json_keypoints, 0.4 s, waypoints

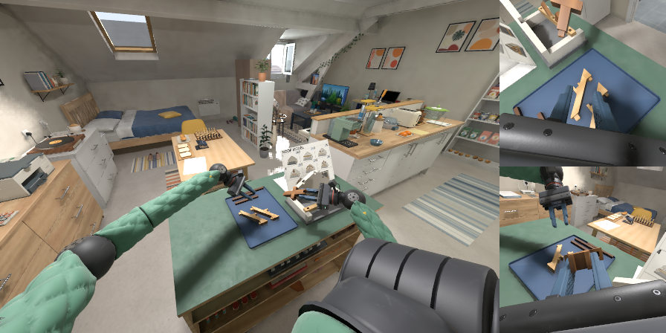R 475 -623 1071, 87 42 -24, 48 -79 37, 25. L 648 -446 1029, -49 -59 -64, -50 79 -34, 32. Base. Camera 132 -61 1610, 68 -50 -54, -59 -81 0
{"right": {"points": [370.2, -673.1, 1099.4, 464.1, -604.5, 1062.2, 486.1, -640.6, 1078.8]}, "left": {"points": [706.6, -375.5, 1105.4, 634.5, -425.7, 1019.6, 660.7, -466.9, 1037.5]}, "base": [0.0, 0.0, 0.000]}

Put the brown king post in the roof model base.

{"right": {"points": [343.6, -704.4, 1151.6, 440.5, -672.2, 1087.7, 446.8, -690.9, 1091.0]}, "left": {"points": [749.0, -379.9, 1049.1, 683.5, -387.9, 945.6, 708.0, -433.8, 946.7]}}
